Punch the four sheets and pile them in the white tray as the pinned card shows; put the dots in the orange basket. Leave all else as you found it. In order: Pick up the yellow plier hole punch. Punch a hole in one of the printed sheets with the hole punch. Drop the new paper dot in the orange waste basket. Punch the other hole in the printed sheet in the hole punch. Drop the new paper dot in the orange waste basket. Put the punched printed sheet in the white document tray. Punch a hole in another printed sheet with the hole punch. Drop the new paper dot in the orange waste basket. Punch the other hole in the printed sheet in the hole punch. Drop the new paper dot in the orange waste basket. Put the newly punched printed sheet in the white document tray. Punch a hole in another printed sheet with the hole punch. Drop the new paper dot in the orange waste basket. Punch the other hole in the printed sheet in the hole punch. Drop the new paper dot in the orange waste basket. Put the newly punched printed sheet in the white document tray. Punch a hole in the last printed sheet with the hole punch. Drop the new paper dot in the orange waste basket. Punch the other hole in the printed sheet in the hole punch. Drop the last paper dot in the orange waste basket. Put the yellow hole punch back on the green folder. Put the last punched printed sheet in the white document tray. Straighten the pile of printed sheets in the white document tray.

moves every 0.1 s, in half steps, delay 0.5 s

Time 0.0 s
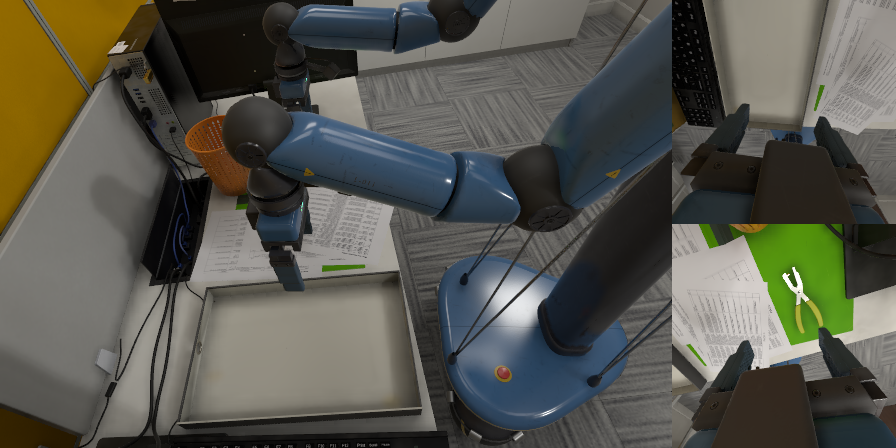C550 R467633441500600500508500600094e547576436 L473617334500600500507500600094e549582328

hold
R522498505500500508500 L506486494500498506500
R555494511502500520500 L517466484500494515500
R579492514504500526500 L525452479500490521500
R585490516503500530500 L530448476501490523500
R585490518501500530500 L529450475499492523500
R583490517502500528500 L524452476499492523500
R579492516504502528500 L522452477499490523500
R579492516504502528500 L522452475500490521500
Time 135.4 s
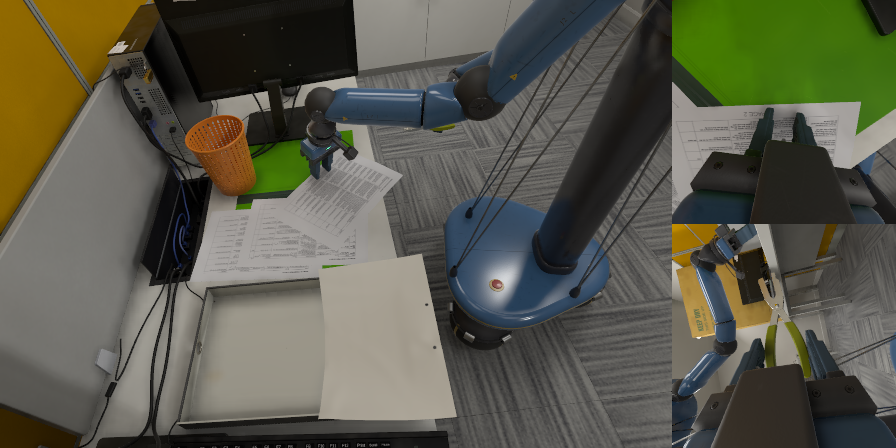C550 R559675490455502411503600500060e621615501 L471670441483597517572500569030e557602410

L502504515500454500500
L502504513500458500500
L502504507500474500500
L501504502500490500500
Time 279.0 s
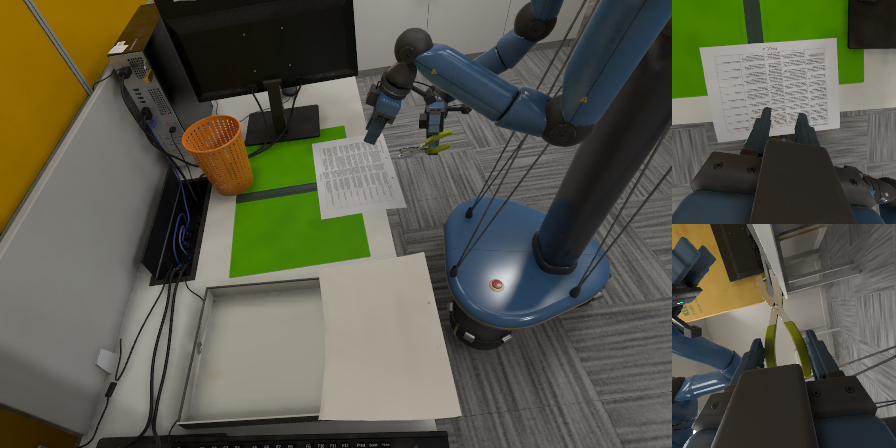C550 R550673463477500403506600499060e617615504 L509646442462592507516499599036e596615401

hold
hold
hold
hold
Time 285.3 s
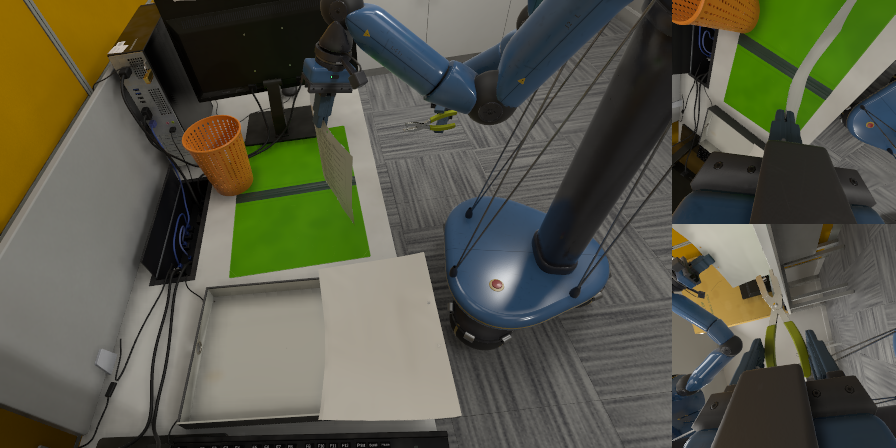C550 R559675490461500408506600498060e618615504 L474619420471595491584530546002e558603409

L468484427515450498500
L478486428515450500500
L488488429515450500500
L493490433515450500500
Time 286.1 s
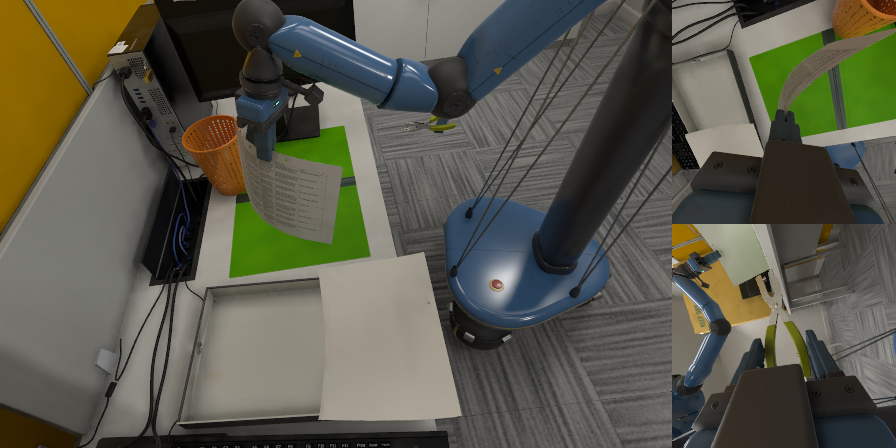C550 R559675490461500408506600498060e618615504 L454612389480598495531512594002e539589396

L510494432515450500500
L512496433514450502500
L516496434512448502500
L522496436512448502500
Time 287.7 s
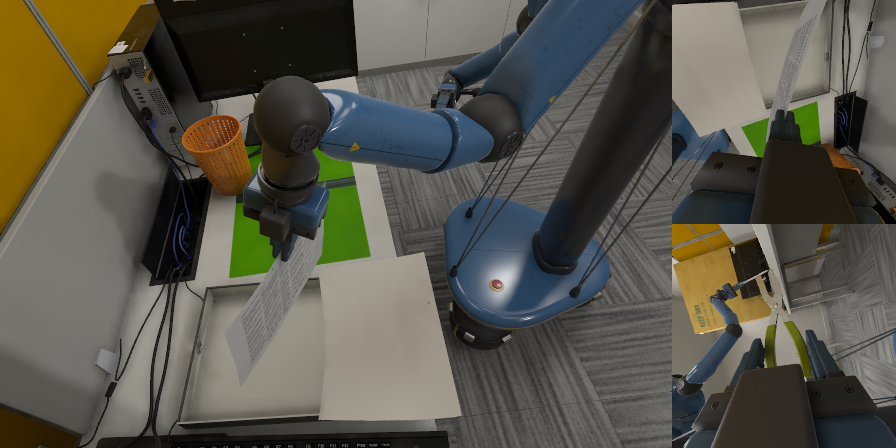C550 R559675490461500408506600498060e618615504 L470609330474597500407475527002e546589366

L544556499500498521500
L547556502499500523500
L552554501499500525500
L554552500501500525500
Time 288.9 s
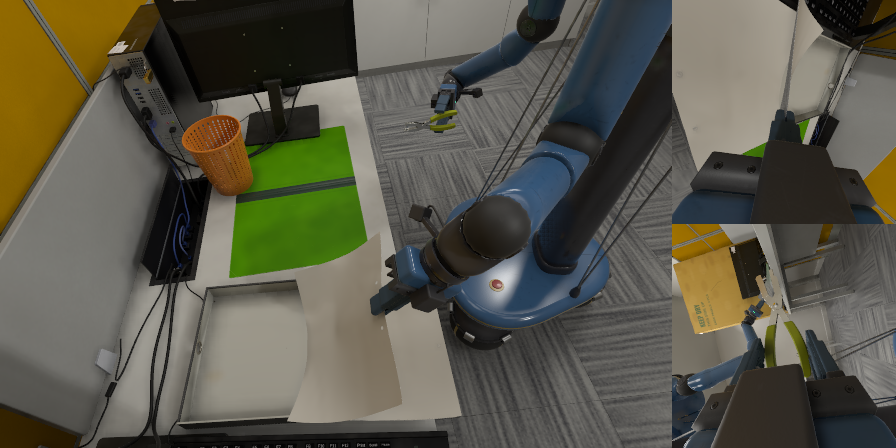C550 R559675490461500408506600498060e618615504 L504639322433574498426433498002e592614384

L544528501500500521500
L542526500500500519500
L523516499500500513500
L506506500
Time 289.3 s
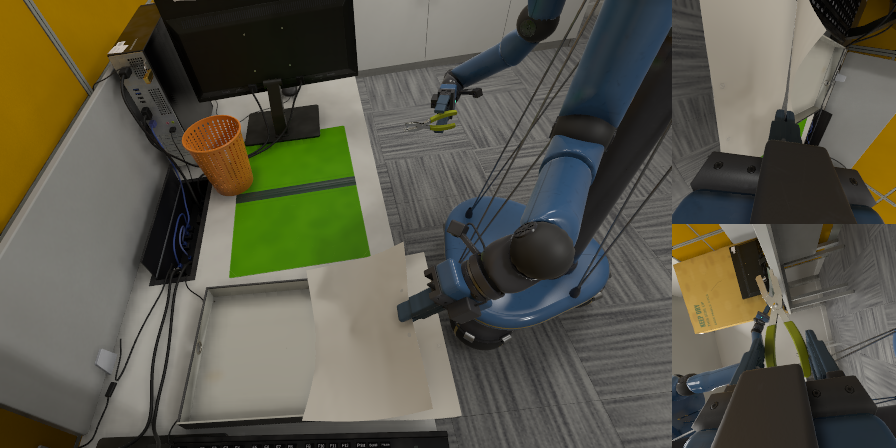C550 R559675490461500408506600498060e618615504 L513647322421561497439421498002e600615393

hold
hold
hold
hold
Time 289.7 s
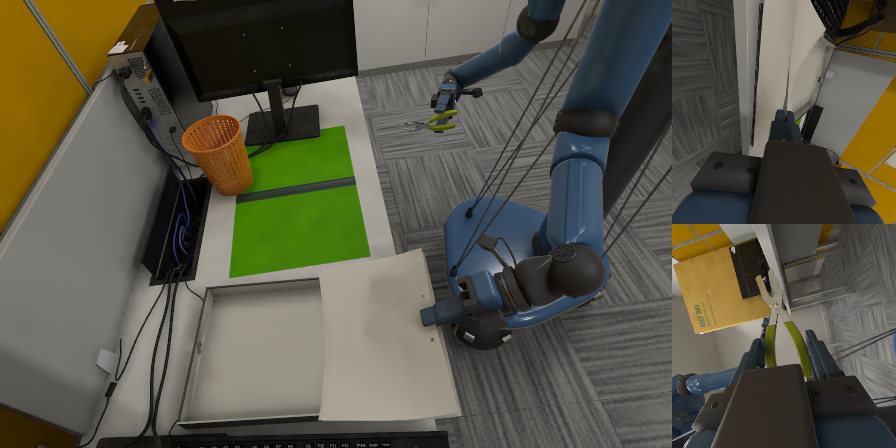C550 R559675490461500408506600498060e618615504 L521652322414550497450414498002e603615397

L500500500500500500514
hold
hold
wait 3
L508496500
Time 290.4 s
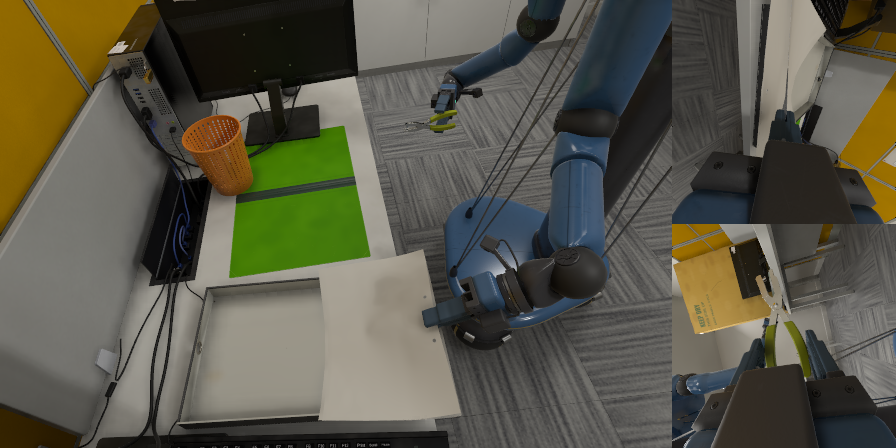C550 R559675490461500408506600498060e618615504 L521652322413550497450413499002e603615397

L525492501501500498500
L534490500499500496500
L535490500
L535490500501500498500
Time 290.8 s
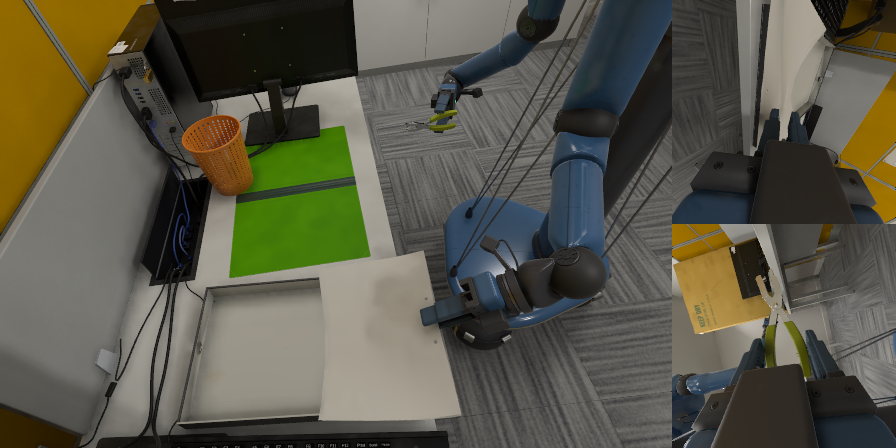C550 R559675490461500408506600498060e618615504 L521652322413550497450413499016e603615397

L535490500501500496500
L527492500
L512496502
hold
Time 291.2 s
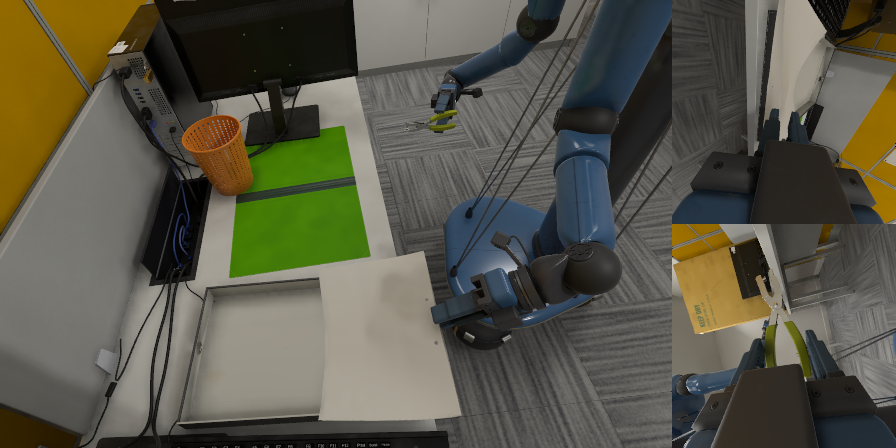C550 R559675490461500408506600498060e618615504 L528650323414552497448414499016e604615400

L500500500
hold
R500500500500500500492 L498510499499498502540
L496526501498496508500
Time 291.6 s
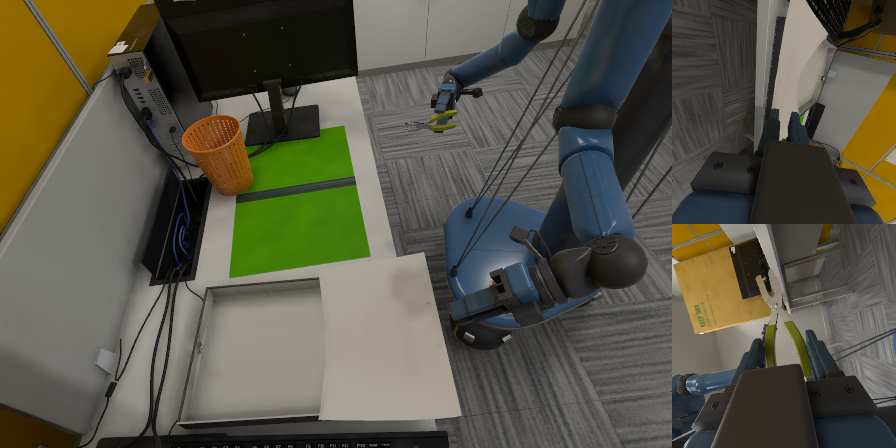C550 R559675490461500408506600498060e618615504 L533649323415553497447415498016e604615402

L489536501497496510500
L485536500495494509500
L480526498495492509500
R500498500500500500492 L473514500496490507500
L468506501494488505500
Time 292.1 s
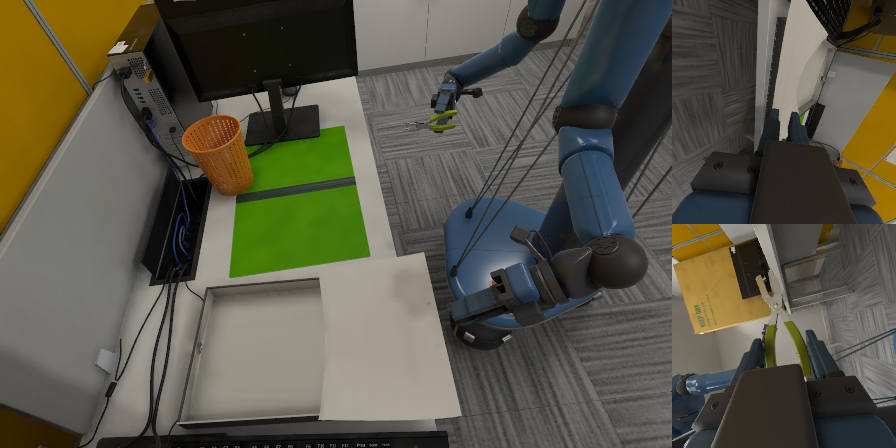C550 R559675490461500408506600498060e618615504 L533650323415552496448415498016e604615402

R500500500500500500492 L469506499494488505500
L469506499494490506500
L468504501494490506500
L477504501497492503500
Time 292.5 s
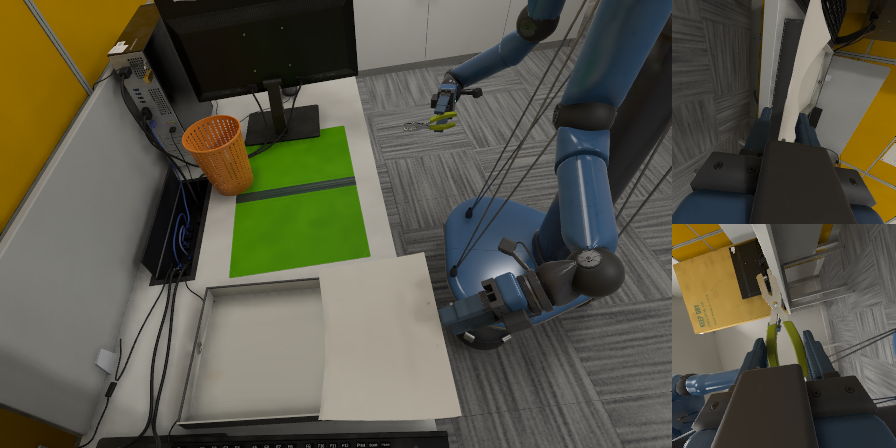C550 R559675490461500408506600498053e618615504 L530657323412546492454411499044e605615403

R502498501500500500492 L490502499
hold
hold
hold
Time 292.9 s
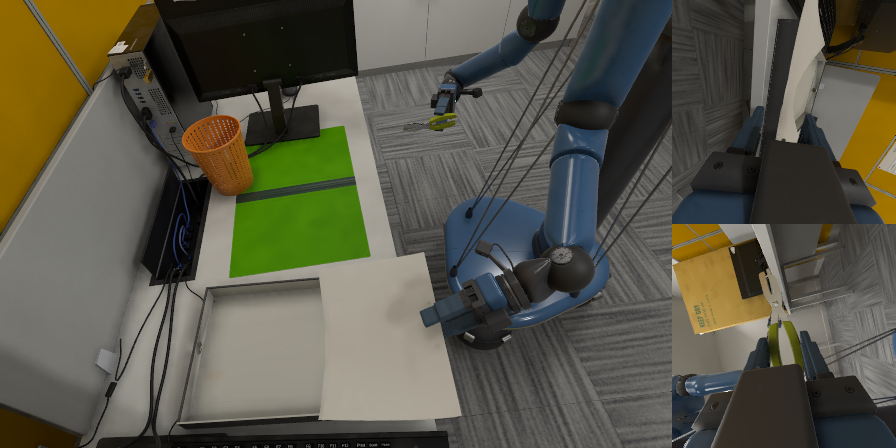C550 R559675490461500408506600498045e618615504 L523658322411542482458409499056e606615404

L500500500500500500460
L500500500500500500460
L500498500500500500460
hold
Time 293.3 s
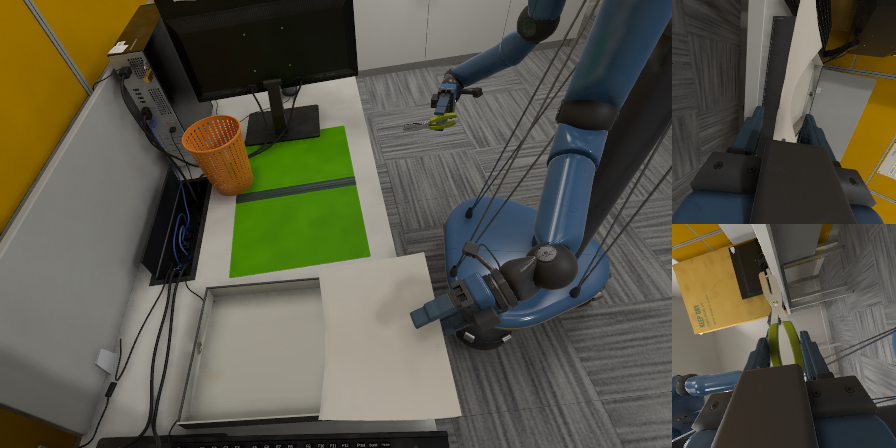C550 R559675490461501408506600498045e618615504 L519659322411540478459409499056e607615404

hold
L499500502500500500460
L500500500500500500471
hold
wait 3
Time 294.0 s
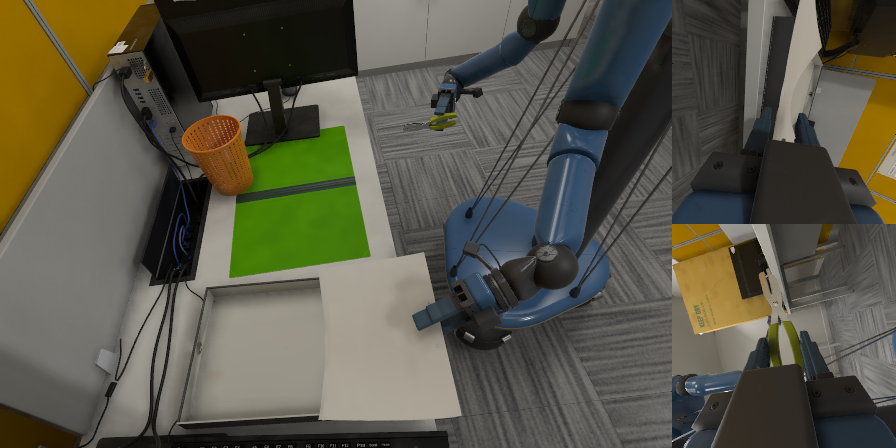C550 R559675490461501408506600498045e618615504 L519659322411540478459409499029e607615404

hold
hold
hold
R488486492508496502500 L495488503500500492500
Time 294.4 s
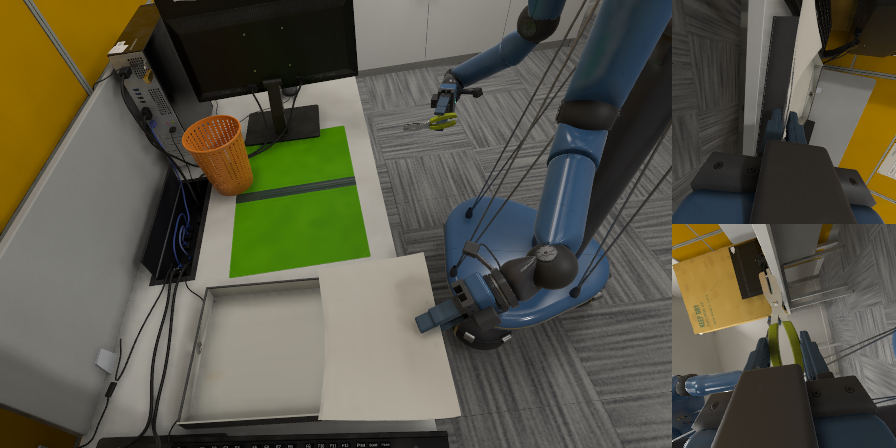C550 R559675490461501408506600498045e618615504 L519659322411540478459409499006e607615404

R465462479521490506500 L485466502501500477500
R449442470529486507500 L479450500500500465500
R441434467533484508500 L475442499500500460500
R437432466537484509500 L471440498500500458500
R430440464539488510500 L466440496500500460500
R421454463541492510500 L459438496501500463500
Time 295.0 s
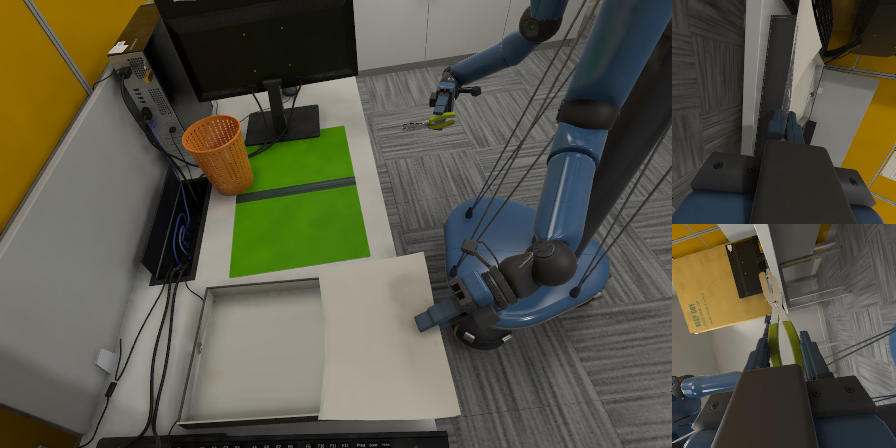C550 R557673488463505407505600503045e620615503 L519657323413545479454411498006e607615404

R414474465545498512500 L454438494502500467500
R412490467547502510500 L450438493501502469500
R411498469547506510500 L446440492499506470500
R409500470546508512500 L443440489499510470500
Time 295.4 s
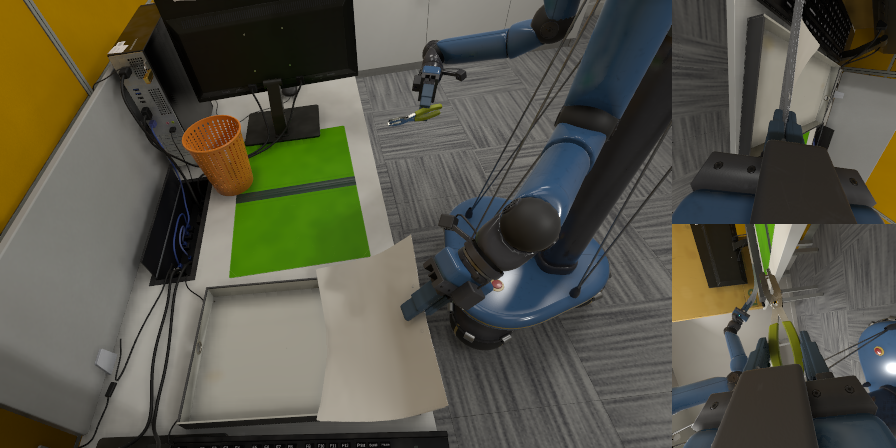C550 R542657480474532409496594534045e626615500 L511642322433571479427431498006e601615395

R407500469546506512500 L440440484498518472500
R409500470547506510500 L437440479497526474500
R409498470547508510500 L437444474497532476500
R408496472546508512500 L442452472494536477500
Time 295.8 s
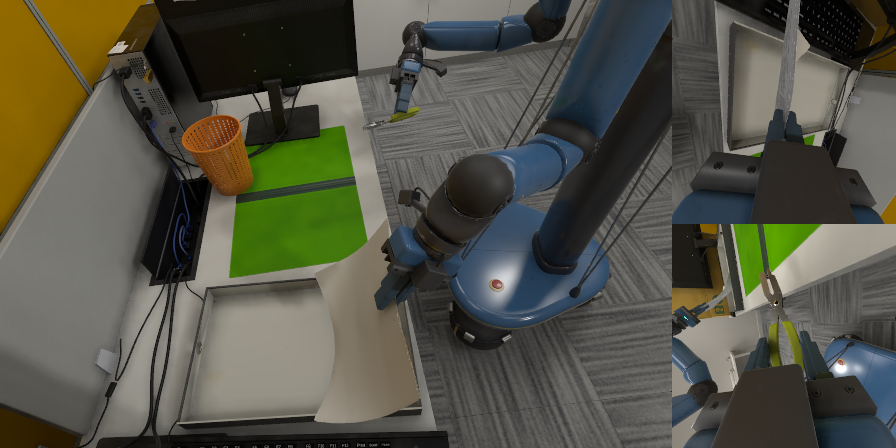C550 R525654472472556422489579560045e622615503 L502630321450584480414448499006e589613384

R410496472546506512500 L452464471493542481500
R410496472547506510500 L463476472493546488500
R412500473545506510500 L471486472494546492500
R420510475539506510500 L475492471494546492500
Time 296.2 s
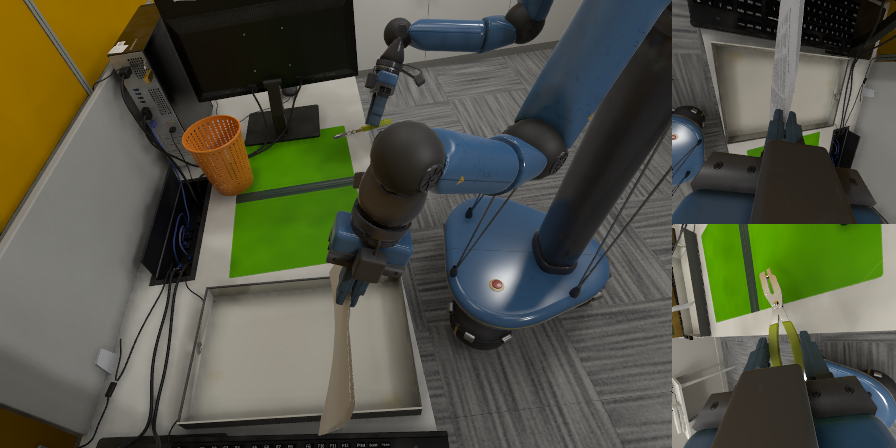C550 R506655465463576447487552585045e609615503 L488617316466593485406467514006e567603369

R438530483525504506500 L477492472494546492500
R459546492513502504500 L477492472494546494500
R475550501 L479494475494546494500
R485544502500500500500 L482494476494548494500
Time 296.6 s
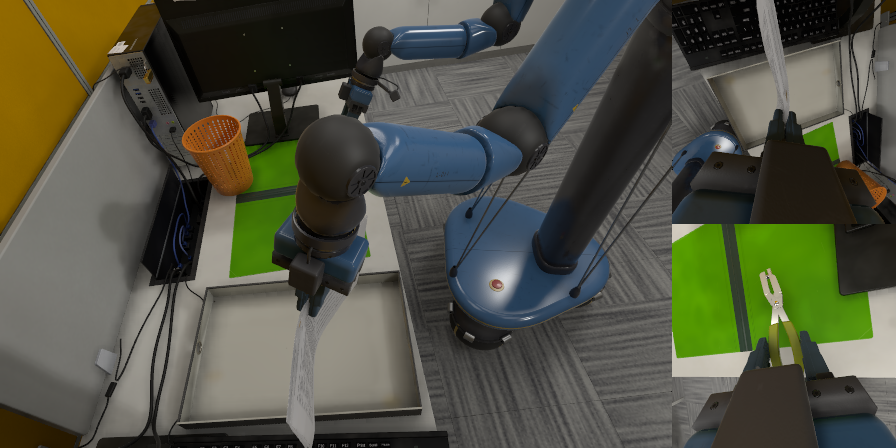C550 R483655458453586482489514598045e587609493 L478610309474596491415482549006e551588358

R493532502 L487496473493548496500
R499518502 L490500472493546496500
R502508501 L490502472492546498500
R502502501 L491504474492548498500
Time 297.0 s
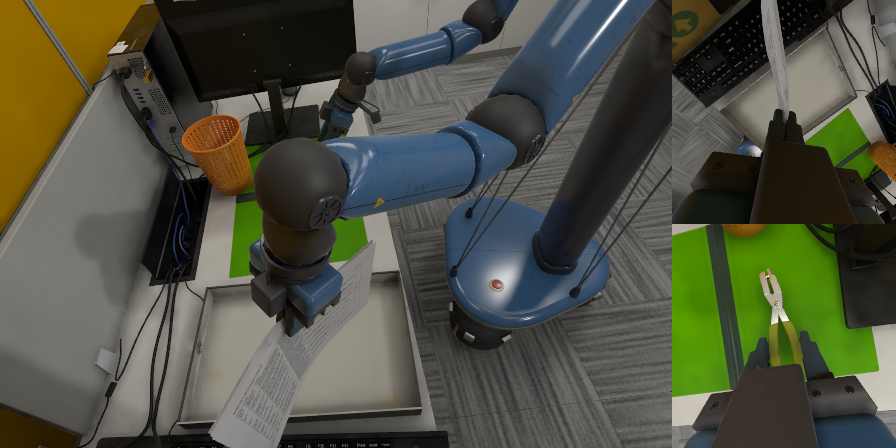C550 R473662455449586494490501600045e578604488 L473609303477597495433488573006e546581353

L492510479490548497500
L493516488490540499500
L496530505494524500500
L500542521496510501500
